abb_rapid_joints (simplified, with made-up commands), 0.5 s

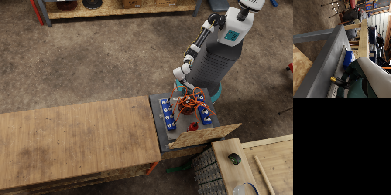R joints 45 13 85 60 -97 -105, 628 -179 872, 60 20 -78, -32 95 0, 6, tips 17 31 106, 18 60 108, 7 43 74, -10 41 66, -22 39 59. Torso joints 272. Base. Camera 1536 -375 2387, -45 -6 -89, -32 94 10
MoveAbsJ [44.7,13.1,84.7,60.0,-97.2,-105.4], v10, fine, tool0;
g_MoveTo 5.9;
Set_thumb [17.5,30.6,106.4];
Set_index [18.0,59.8,108.5];
Set_middle [6.6,43.2,73.7];
Set_ring [-9.7,40.6,65.9];
Set_little [-21.6,39.3,59.5];
Set_torso [271.9];
Set_base [0.0,0.0,0.0];

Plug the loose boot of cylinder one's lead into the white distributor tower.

MoveAbsJ [45.5,13.3,85.4,60.4,-98.1,-104.2], v30, fine, tool0;
g_MoveTo 0.0;
Set_thumb [22.6,63.3,84.9];
Set_index [25.5,30.1,84.7];
Set_middle [6.7,43.3,68.3];
Set_ring [-9.7,40.5,60.5];
Set_little [-20.1,39.3,55.3];
